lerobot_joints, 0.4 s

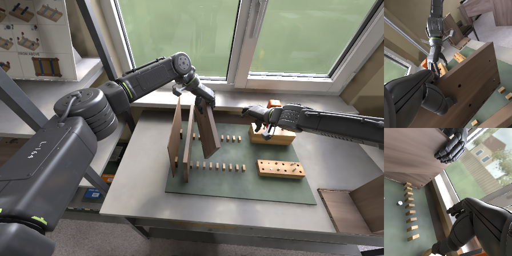R joints 93 51 -117 95 45 -19 39, 623 -200 914, 32 -1 -95, 75 61 25, 69, tips 13 -2 104, 17 79 107, 4 81 105, -10 82 102, -23 83 88. L joints 84 12 -84 51 113 -68 -58, 613 -11 972, 1 0 -100, 1 100 0, 8, tips 18 -30 103, 16 -52 106, 3 -48 105, -11 -53 103, -25 -52 93. Torso joints 721. Base. Head 4 47. Camera 135 4 1391, 68 5 -73, 7 -100 0
{"right_j1.pos": 93.5, "right_j2.pos": 50.5, "right_j3.pos": -117.0, "right_j4.pos": 95.1, "right_j5.pos": 44.7, "right_j6.pos": -19.3, "right_j7.pos": 39.2, "right_grip.pos": 86, "right_thumb_x.pos": 12.8, "right_thumb_y.pos": -1.7, "right_thumb_z.pos": 104.2, "right_index_x.pos": 17.2, "right_index_y.pos": 79.2, "right_index_z.pos": 107.0, "right_middle_x.pos": 3.6, "right_middle_y.pos": 81.3, "right_middle_z.pos": 105.0, "right_ring_x.pos": -10.3, "right_ring_y.pos": 81.9, "right_ring_z.pos": 102.0, "right_little_x.pos": -23.4, "right_little_y.pos": 82.6, "right_little_z.pos": 88.4, "left_j1.pos": 84.1, "left_j2.pos": 12.1, "left_j3.pos": -83.6, "left_j4.pos": 51.1, "left_j5.pos": 112.7, "left_j6.pos": -68.1, "left_j7.pos": -58.2, "left_grip.pos": 9, "left_thumb_x.pos": 17.7, "left_thumb_y.pos": -29.7, "left_thumb_z.pos": 102.6, "left_index_x.pos": 16.4, "left_index_y.pos": -51.5, "left_index_z.pos": 105.7, "left_middle_x.pos": 3.0, "left_middle_y.pos": -48.1, "left_middle_z.pos": 105.5, "left_ring_x.pos": -11.0, "left_ring_y.pos": -52.6, "left_ring_z.pos": 103.0, "left_little_x.pos": -25.4, "left_little_y.pos": -52.3, "left_little_z.pos": 92.5, "t1.pos": 721.4, "forward.pos": 0.0, "left.pos": 0.0, "turn_left.pos": 0.0, "pan.pos": 4.0, "tilt.pos": 47.0}

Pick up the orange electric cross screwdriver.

{"right_j1.pos": 85.7, "right_j2.pos": 56.4, "right_j3.pos": -109.8, "right_j4.pos": 98.2, "right_j5.pos": 22.4, "right_j6.pos": -17.8, "right_j7.pos": 35.2, "right_grip.pos": 86, "right_thumb_x.pos": 12.8, "right_thumb_y.pos": -2.7, "right_thumb_z.pos": 104.2, "right_index_x.pos": 18.1, "right_index_y.pos": 80.1, "right_index_z.pos": 105.6, "right_middle_x.pos": 3.6, "right_middle_y.pos": 80.3, "right_middle_z.pos": 105.0, "right_ring_x.pos": -10.3, "right_ring_y.pos": 81.6, "right_ring_z.pos": 102.0, "right_little_x.pos": -23.5, "right_little_y.pos": 81.1, "right_little_z.pos": 89.4, "left_j1.pos": 84.2, "left_j2.pos": 12.1, "left_j3.pos": -83.6, "left_j4.pos": 51.0, "left_j5.pos": 112.8, "left_j6.pos": -68.3, "left_j7.pos": -58.1, "left_grip.pos": 0, "left_thumb_x.pos": 20.8, "left_thumb_y.pos": -71.9, "left_thumb_z.pos": 69.7, "left_index_x.pos": 16.6, "left_index_y.pos": -22.9, "left_index_z.pos": 89.7, "left_middle_x.pos": 4.1, "left_middle_y.pos": -30.3, "left_middle_z.pos": 95.1, "left_ring_x.pos": -11.0, "left_ring_y.pos": -52.5, "left_ring_z.pos": 103.0, "left_little_x.pos": -25.5, "left_little_y.pos": -52.3, "left_little_z.pos": 92.5, "t1.pos": 721.6, "forward.pos": 0.0, "left.pos": 0.1, "turn_left.pos": 0.0, "pan.pos": 4.0, "tilt.pos": 46.9}
